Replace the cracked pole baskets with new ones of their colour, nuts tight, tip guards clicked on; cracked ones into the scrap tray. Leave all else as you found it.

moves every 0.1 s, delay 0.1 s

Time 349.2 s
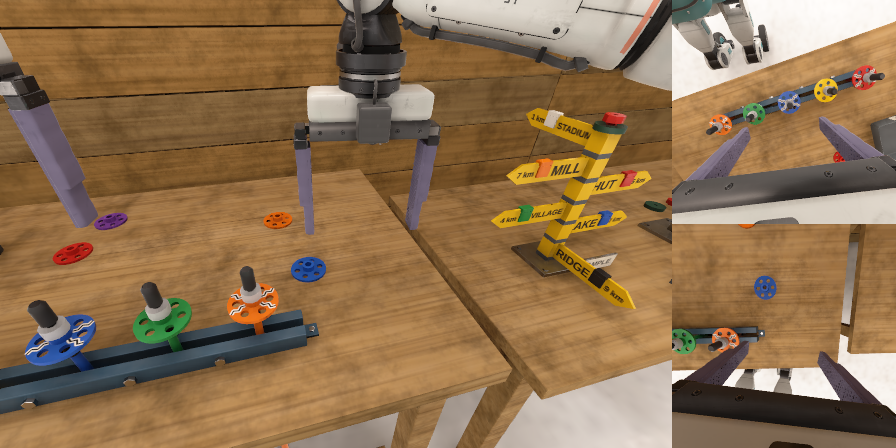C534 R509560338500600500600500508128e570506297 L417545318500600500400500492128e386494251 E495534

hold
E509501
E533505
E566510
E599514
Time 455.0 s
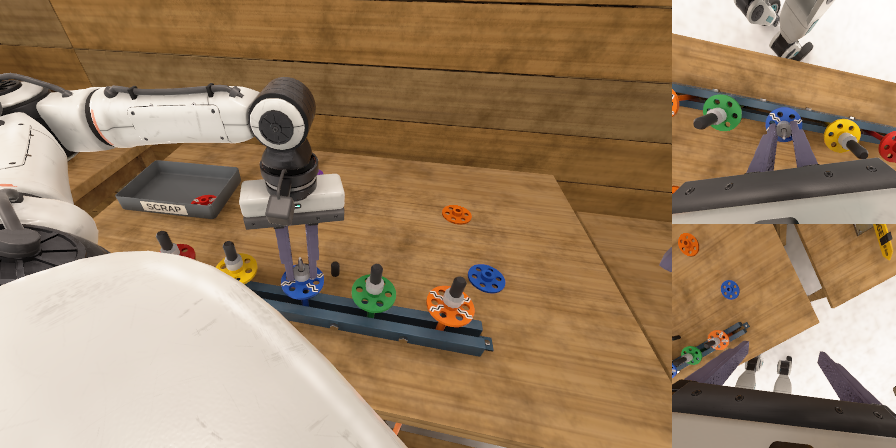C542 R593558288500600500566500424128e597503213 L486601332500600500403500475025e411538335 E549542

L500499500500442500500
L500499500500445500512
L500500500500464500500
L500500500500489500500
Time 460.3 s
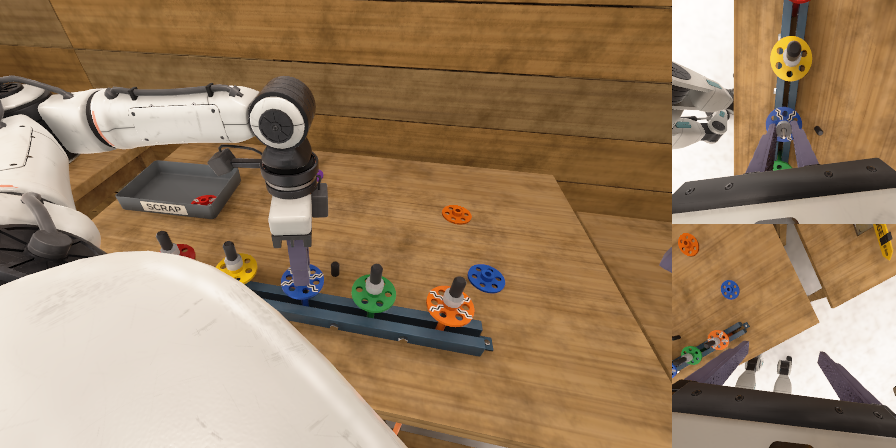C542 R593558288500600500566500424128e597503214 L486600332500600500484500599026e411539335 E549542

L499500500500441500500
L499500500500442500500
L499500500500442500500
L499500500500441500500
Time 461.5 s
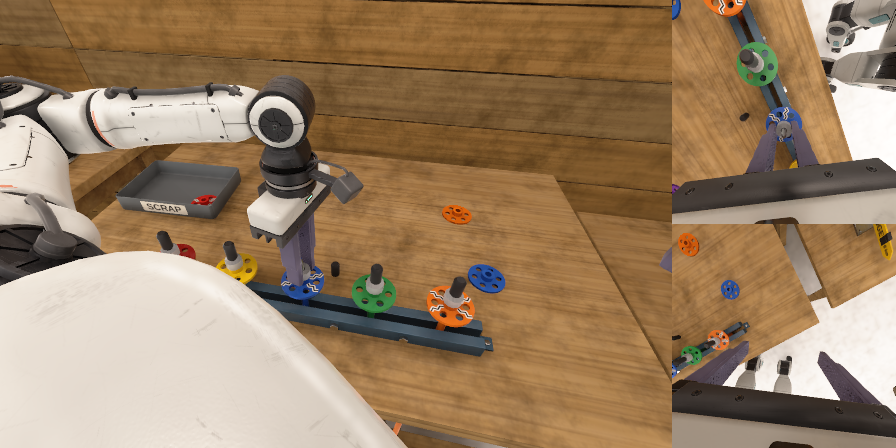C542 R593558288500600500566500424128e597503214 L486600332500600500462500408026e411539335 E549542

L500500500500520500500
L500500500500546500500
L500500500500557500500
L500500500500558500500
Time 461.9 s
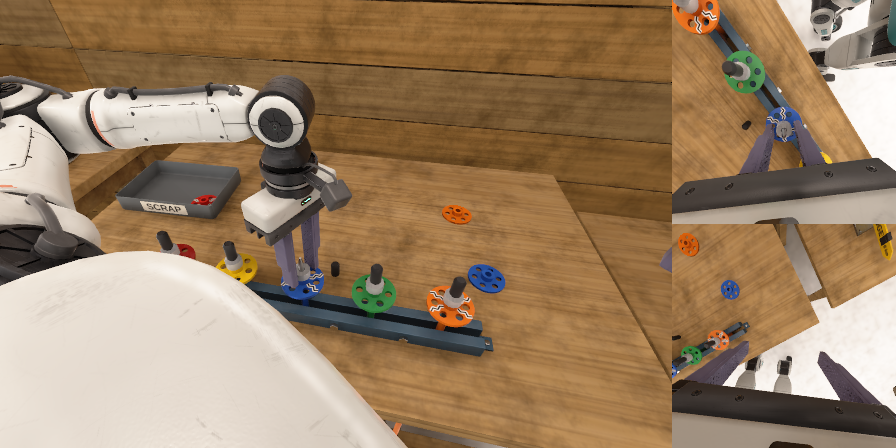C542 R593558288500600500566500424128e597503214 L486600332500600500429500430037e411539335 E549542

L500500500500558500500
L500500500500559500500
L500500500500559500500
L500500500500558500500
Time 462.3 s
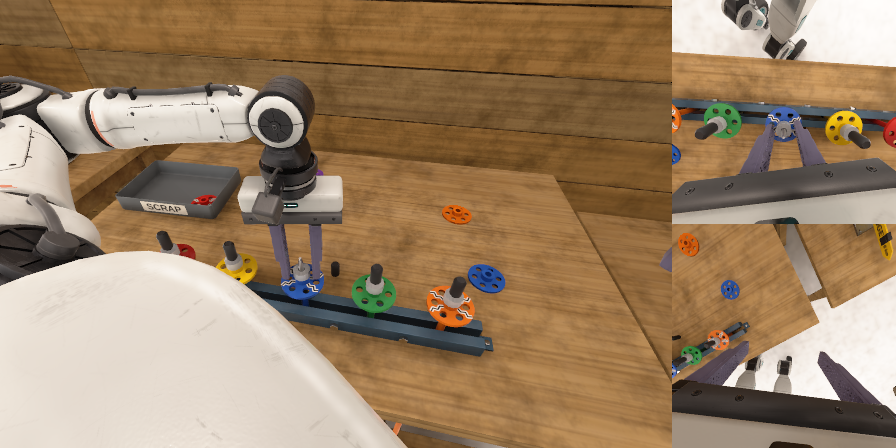C542 R593558288500600500566500424128e597503214 L486600332500600500400500500037e411539335 E549542

L500500500500558500500
L500500500500558500500
L500500500500558500500
L500500500500559500500
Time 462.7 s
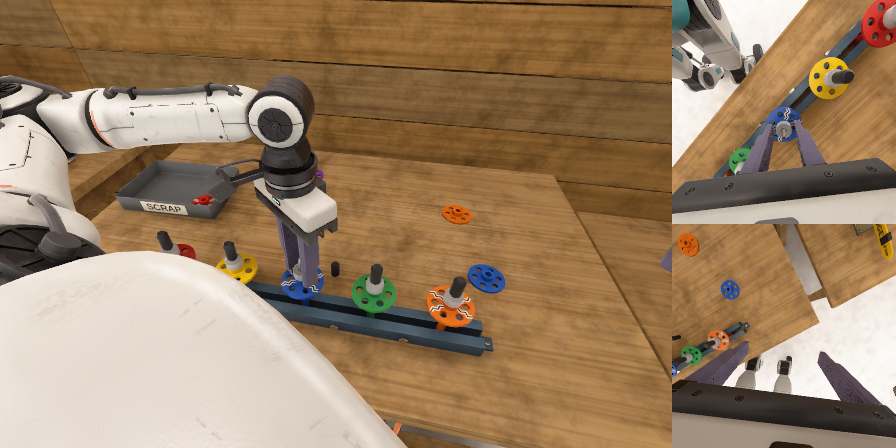C542 R593558288500600500566500424128e597503214 L486600332500600500445500583037e411539335 E549542

L500500500500559500500
L500500500501558500500
L500500500501558500500
L500500500500558500500
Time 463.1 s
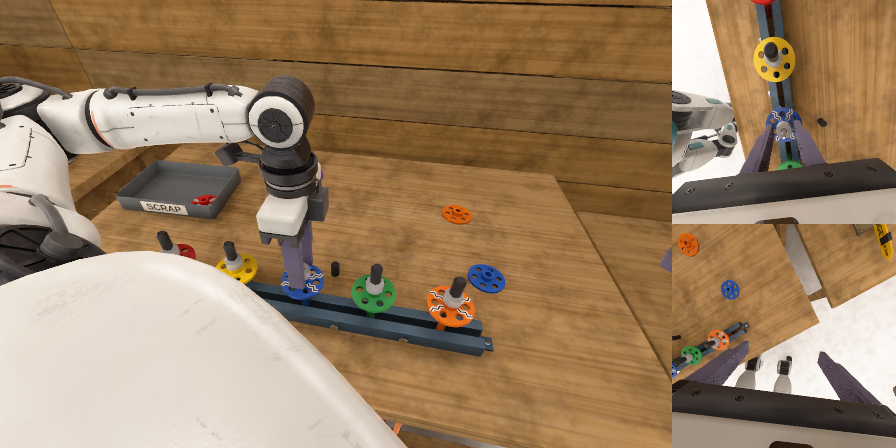C542 R593558288500600500566500424128e597503214 L486600332500600500530500595037e411539335 E549542

L500500500500558500500
L500500500500559500500
L500500500500559500500
L500500500500558500500
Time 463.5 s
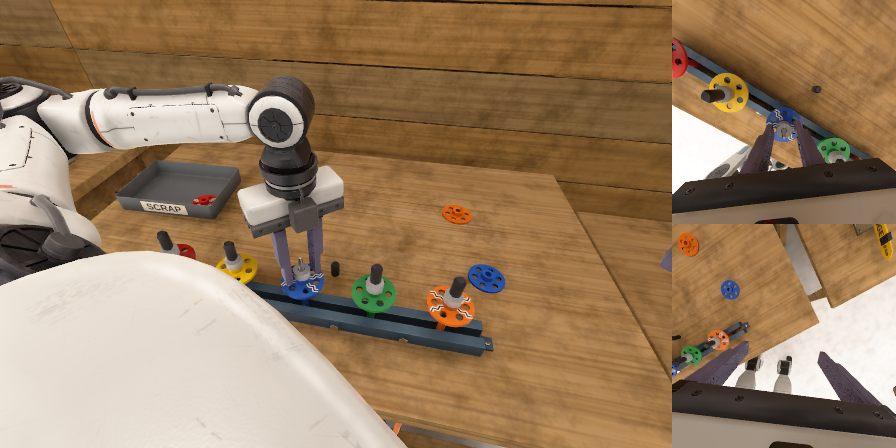C542 R593558288500600500566500424128e597503214 L486600332500600500593500537037e411539335 E549542

L500500500500558500500
L500500500500559500500
L500500500500559500500
L500500500500558500500
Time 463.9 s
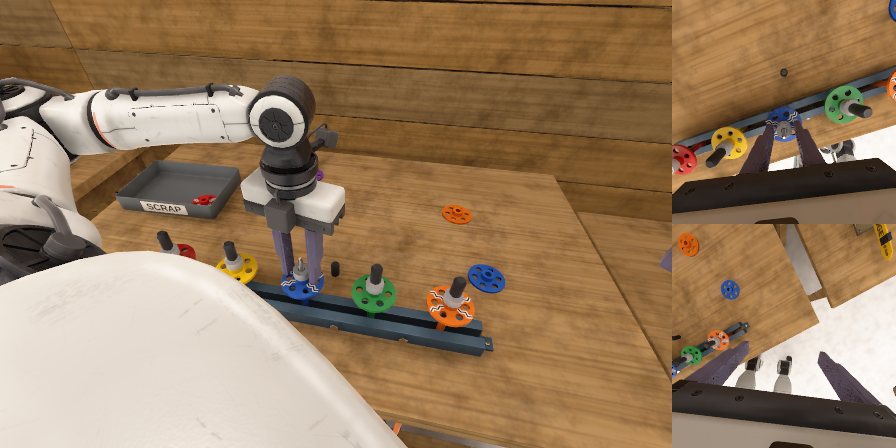C542 R593558288500600500566500424128e597503214 L486600332500600500587500451037e411540335 E549542

L500500500500558500500
L500500500500555500463
L500500500500536500500
L500500500500515500500
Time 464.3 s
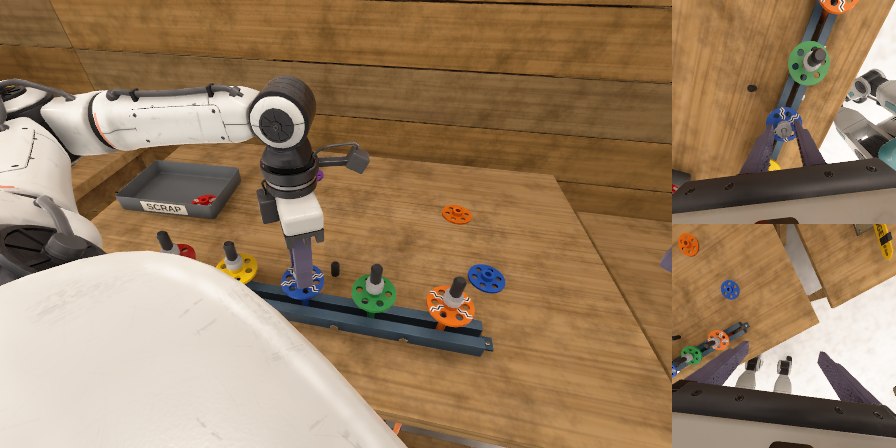C542 R593558288500600500566500424128e597503214 L486600332499600500524500403037e411540335 E549542

hold
hold
hold
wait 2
L500500500500476500500
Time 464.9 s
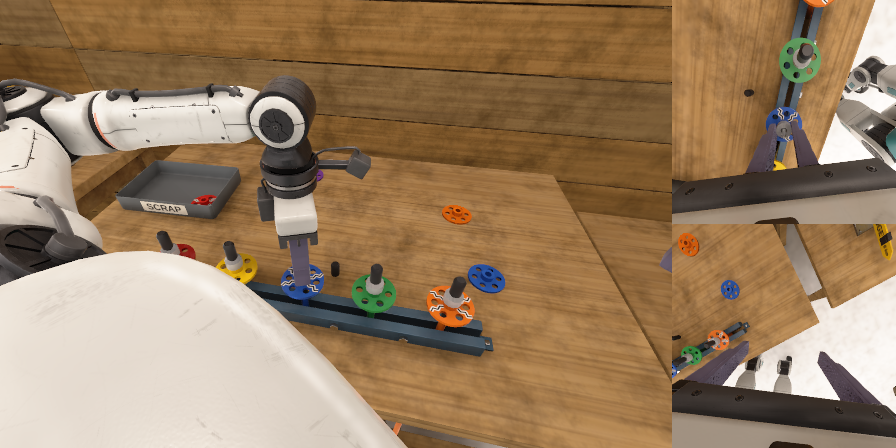C542 R593558288500600500566500424128e597503214 L486600332499600500517500402026e411540335 E549542

L500500500500451500500
L500500501500442499500
L500500501500442500500
L500500501500442500500
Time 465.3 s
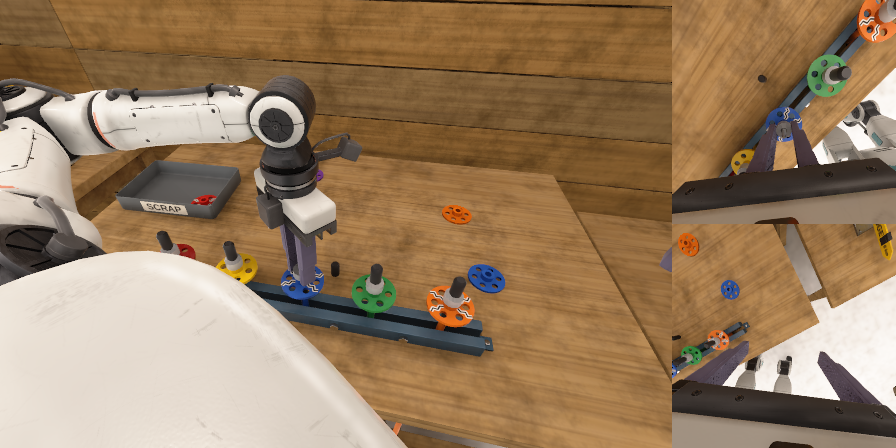C542 R593558288500600500566500424128e597503214 L486600332500600500569500427026e411539335 E549542

L500500501500442500500
L500500501500441500500
L500500501501441500500
L500500501500442500500
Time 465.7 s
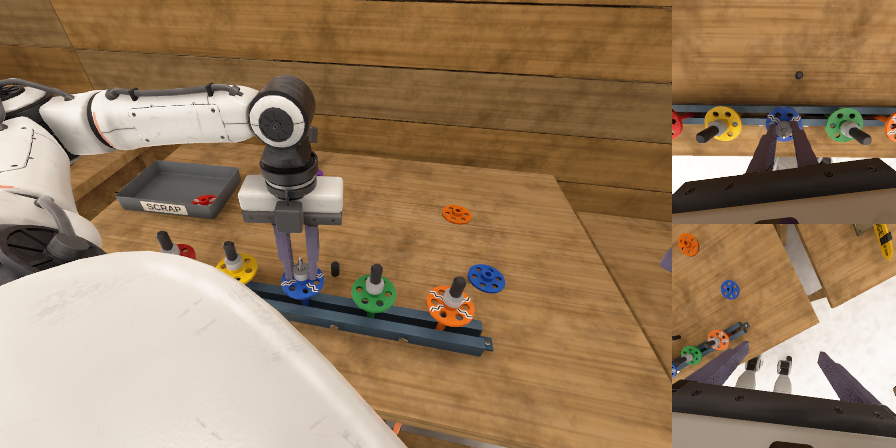C542 R593558288500600500566500424128e597503214 L486600332500600499600500507026e411540335 E549542

L500500501500442500500
L499500501501441500500
L499500501500441500500
L499500501500442500500
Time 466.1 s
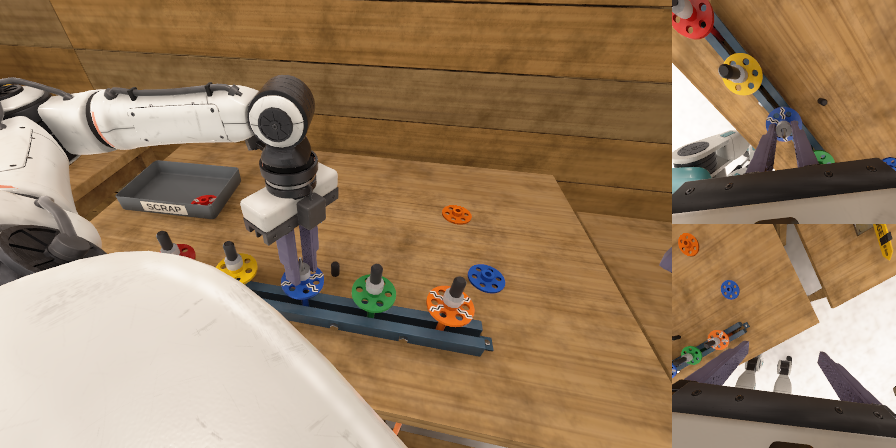C542 R593558288500600500566500424128e597503214 L486600332500600500558500582026e411539335 E549542

L499500501500442500500
L499500501500442501500
L499500500500441501500
L499500500500441500500
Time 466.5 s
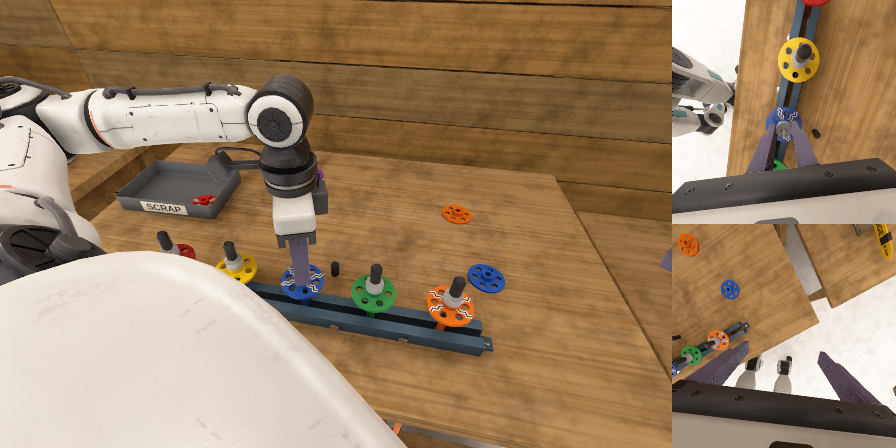C542 R593558288500600500566500424128e597503214 L486600332501600500484500599026e411539335 E549542

L499500500500442500500
L499500500500442500500
L499500500500442500500
L499500500500442500500
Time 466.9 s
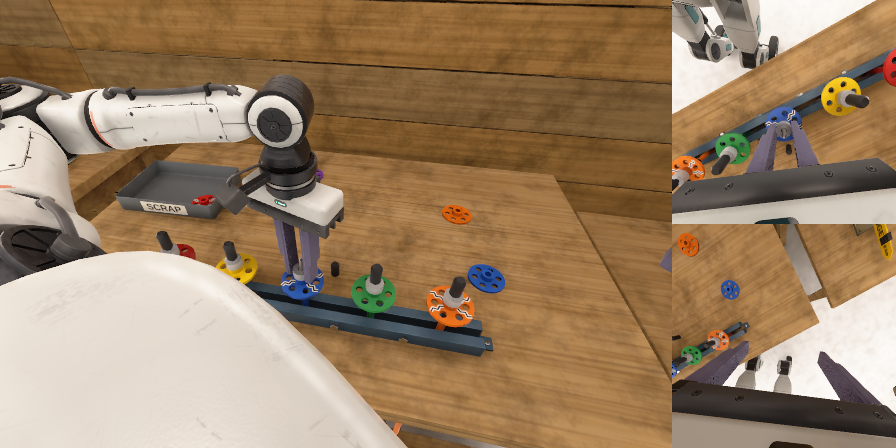C542 R593558288500600500566500424128e597503214 L486600332500600500409500541026e411539335 E549542

L500500500500441500500
L500500500500441500500
L500500500500442500500
L500500500500442500500
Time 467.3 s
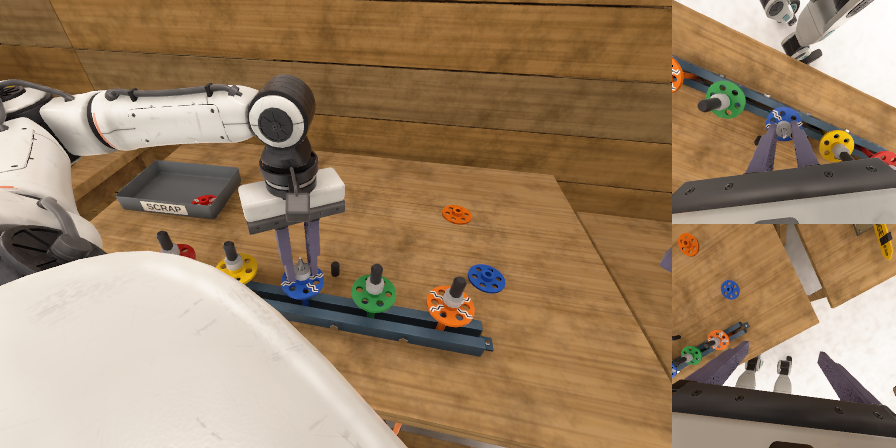C542 R593558288500600500566500424128e597503214 L486600332500600500406500465026e411540335 E549542

L500500500500445500510
L500500500500464500500
L500500500500489500500
L500500500500518500500
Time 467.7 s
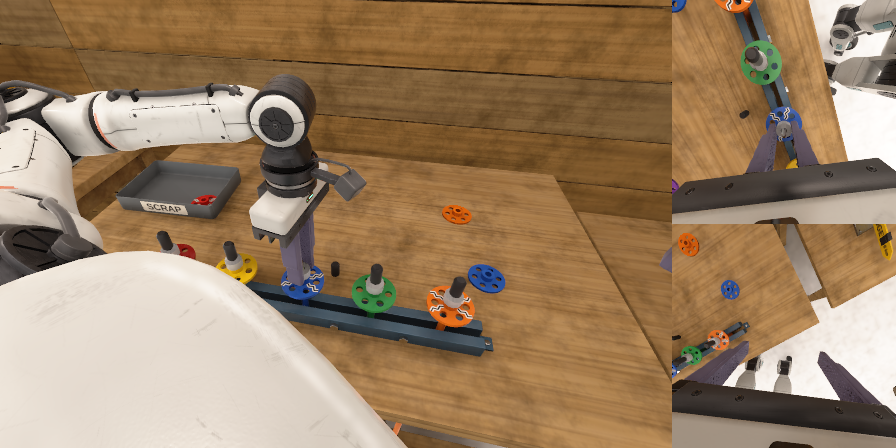C542 R593558288500600500566500424128e597503214 L486600332500600500462500408026e411540335 E549542

L500500500500542500500
L500500500500552500500
L500500500500553500500
L500500500500553500500
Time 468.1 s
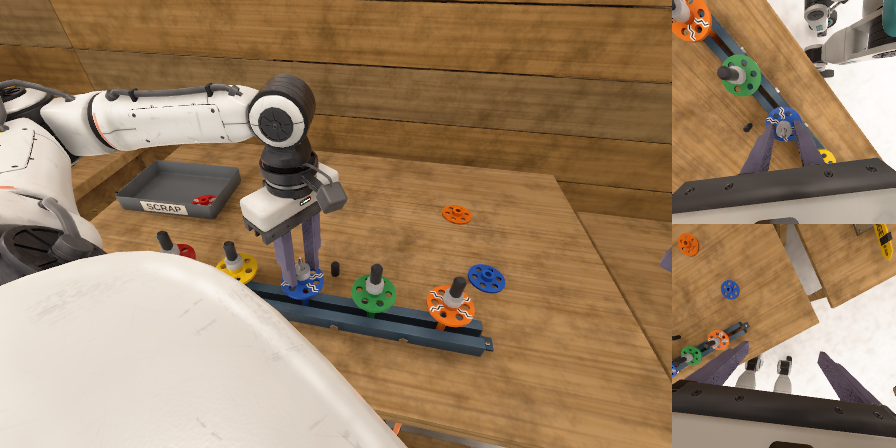C542 R593558288500600500566500424128e597503214 L486600332500600500424500435036e411540335 E549542

L500500500500553500500
L500500500500553500500
L500500500500553500500
L500500500500553500500
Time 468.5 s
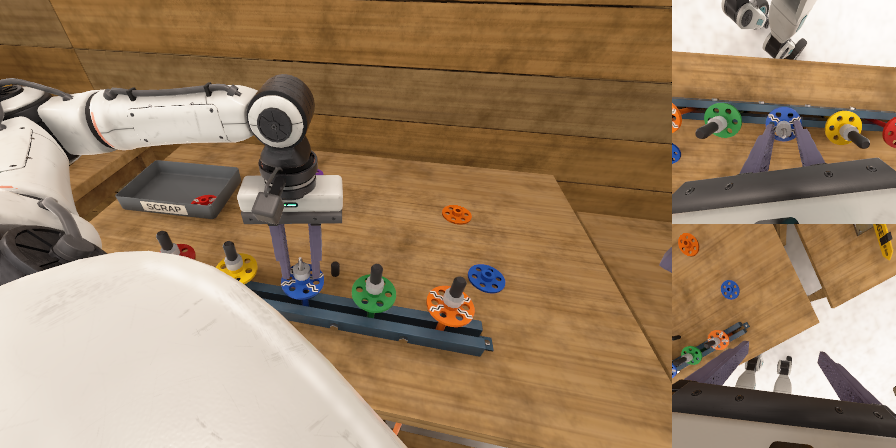C542 R593558288500600500566500424128e597503214 L486600332500600500400500499036e411539335 E549542

L500500500500554500500
L500500500500554501500
L500500500500550501464
L500500500500532500500
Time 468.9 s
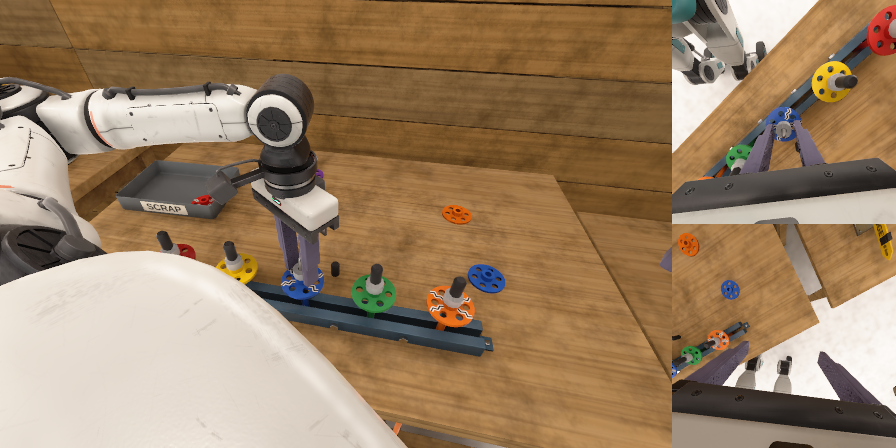C542 R593558288500600500566500424128e597503214 L486600332500600500431500572036e411540335 E549542

L500500500500510500500
L500499500500482500500
L500499501500458500500
L500499500500448500500
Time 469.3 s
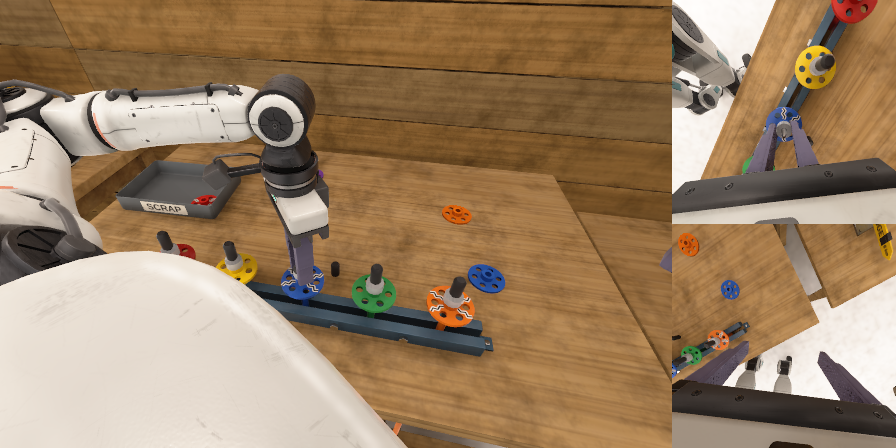C542 R593558288500600500566500424128e597503214 L486600332500600500452500588026e411540335 E549542

L500498501500447500500
L500498501500447500500
L500497501500446500500
L500497501500446500500
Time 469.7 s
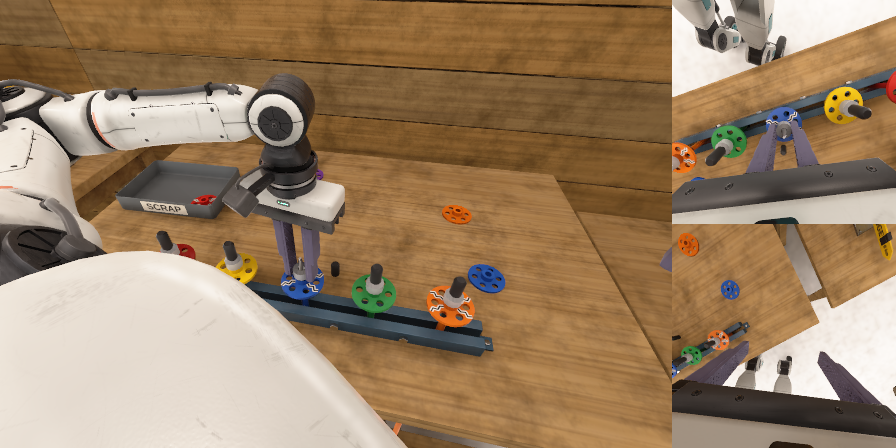C542 R593558288500600500566500424128e597503213 L486600332500600500404500528026e411540335 E549542

L500497501500447500500
L500497501500447500500
L500497501500447500500
L500499500500447500500
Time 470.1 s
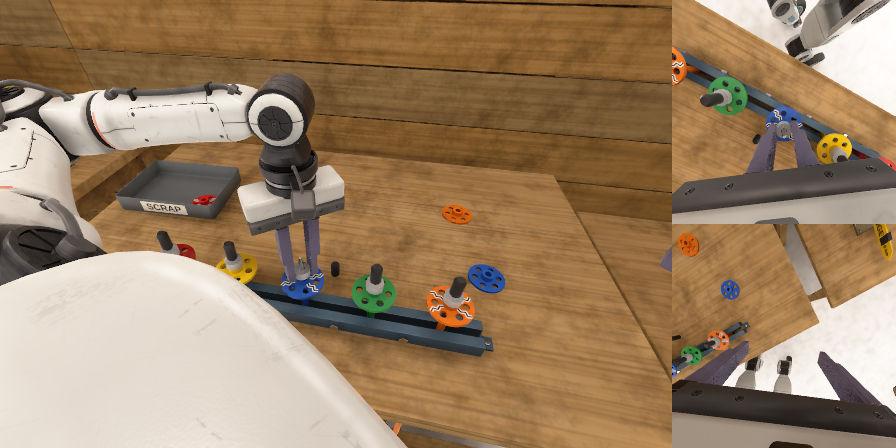C542 R593558288500600500566500424128e597503214 L486599332500600500414500449026e411540335 E549542

L500500500500450500500
L500500500500469500500
L500500500500489500500
hold
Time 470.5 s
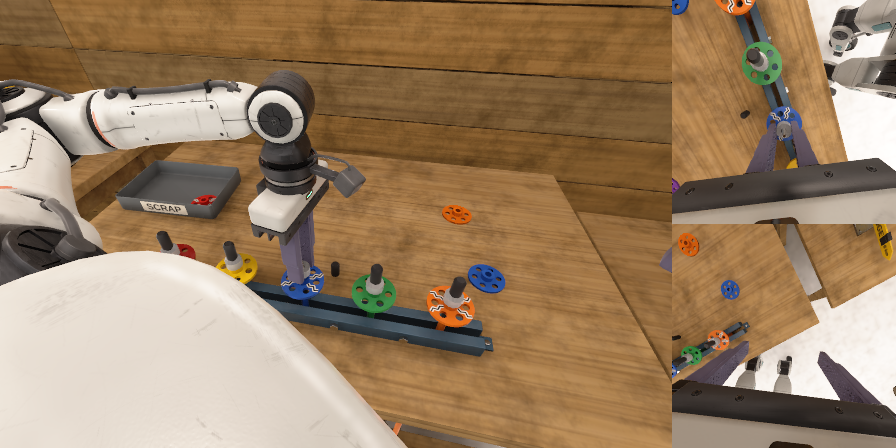C542 R593558288500600500566500424128e597503214 L486599332500600500461500408026e411540335 E549542

hold
L499487500
L499472500e505501504
L500460501e512506508
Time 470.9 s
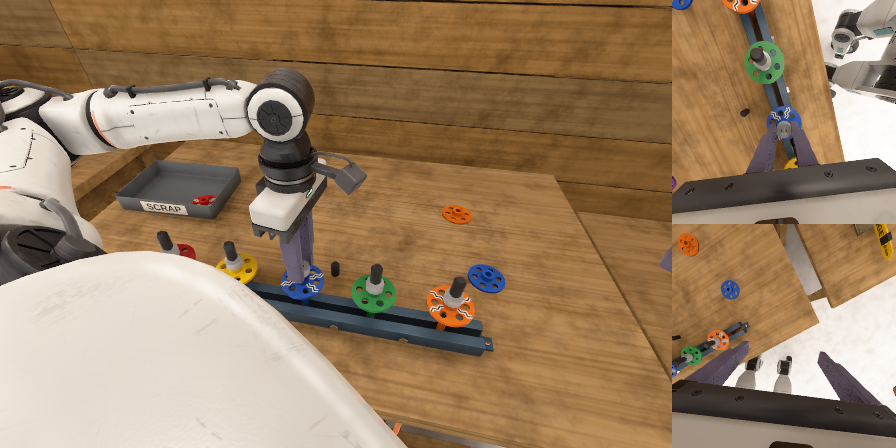C542 R593558288500600500566500424128e597503213 L486597332500600500465500406026e411540335 E549542

L500457504e515508510
L498480515e507500504
L496510527
L495531532
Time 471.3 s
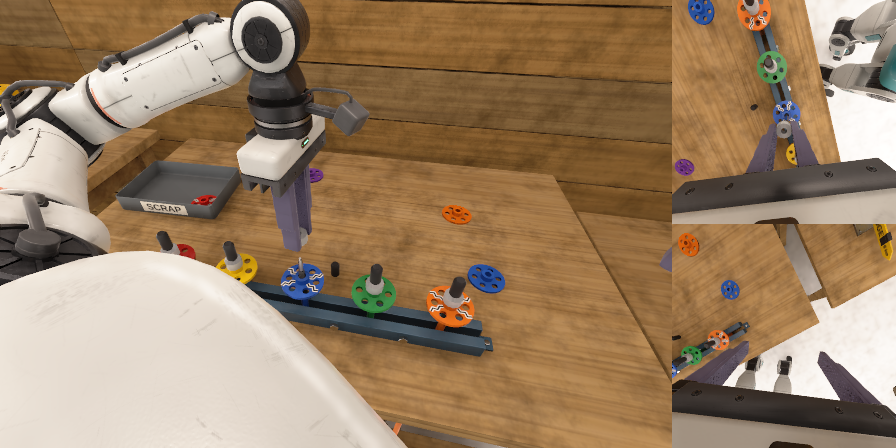C542 R593558288500600500566500424128e597503214 L485582335500600500465500406026e415541338 E549542

L496540531
L497543530
L496544530
L497546526
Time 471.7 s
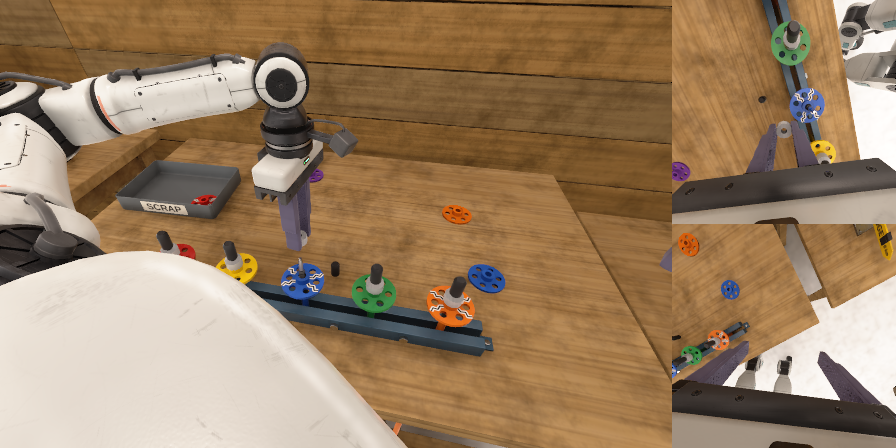C542 R593558288500600500566500424128e597503214 L484596347500600499465499406026e411538335 E549542

L498547521
L499546514
L499542507
L500531502
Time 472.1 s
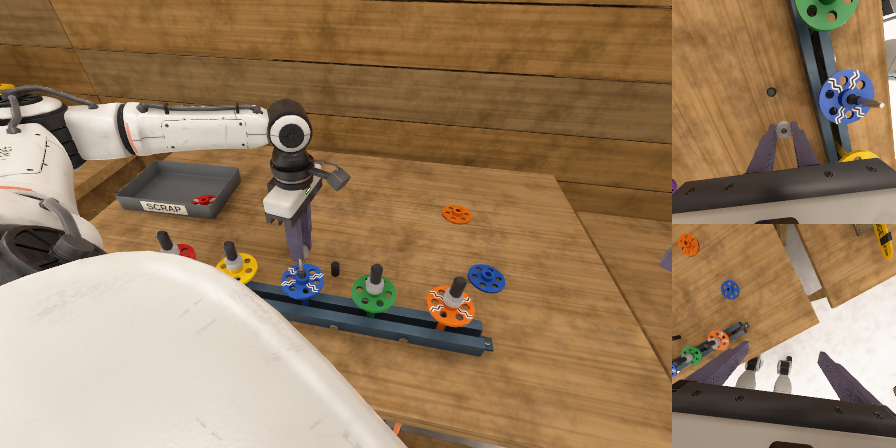C542 R593558288500600500566500424128e597503213 L483616357500600499465499406026e412542335 E549542

L500519500
L500508500
L500503500
hold
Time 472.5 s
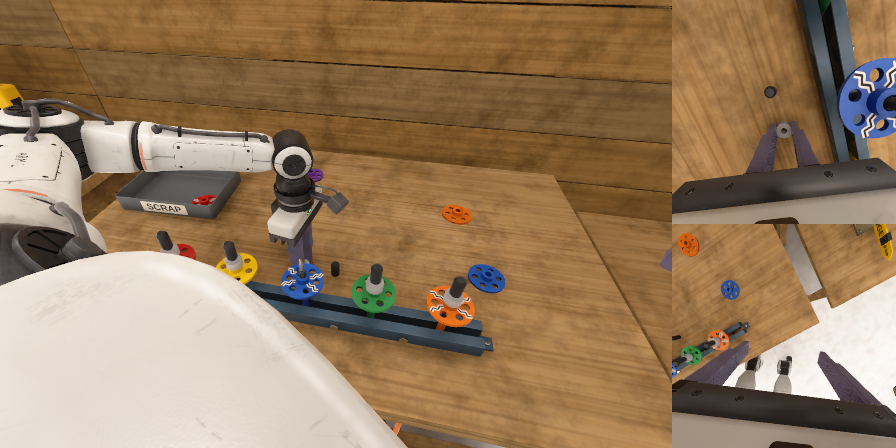C542 R593558288500600500565500424128e597503214 L483627358500600500465500406026e413545336 E549542

hold
L499501500500500500518
hold
hold
hold
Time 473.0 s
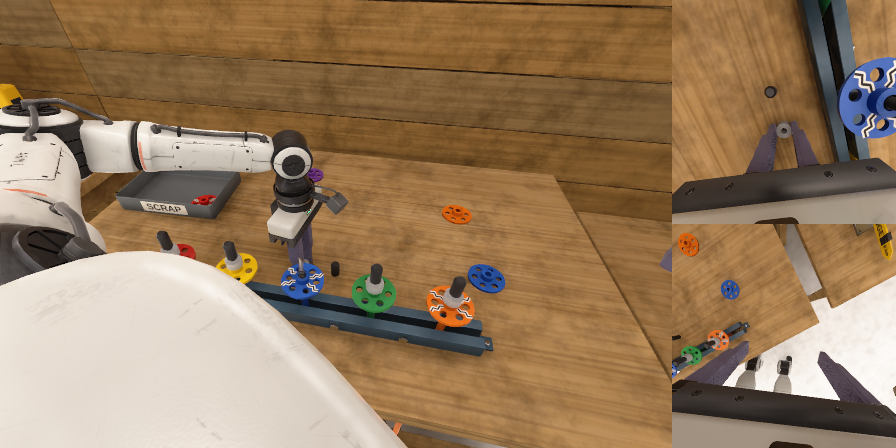C542 R593558288500600500566500424128e597503214 L483627358500600500465500406026e412544336 E549542

hold
hold
L501492500500501500500
L501478499499502499500
